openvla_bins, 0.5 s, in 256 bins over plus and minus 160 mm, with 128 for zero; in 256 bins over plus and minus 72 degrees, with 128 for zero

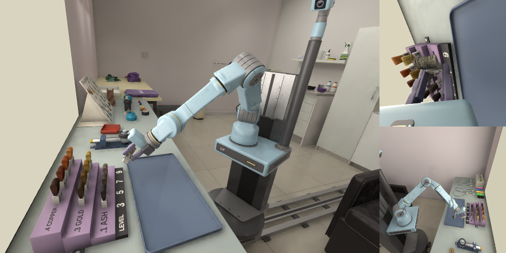R -213 113 684, -77 63 14, 60 61 52, 28. Base. Camera 1215, 9 -93 -35

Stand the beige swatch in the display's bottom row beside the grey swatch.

87 124 120 196 57 128 71 128 128 128
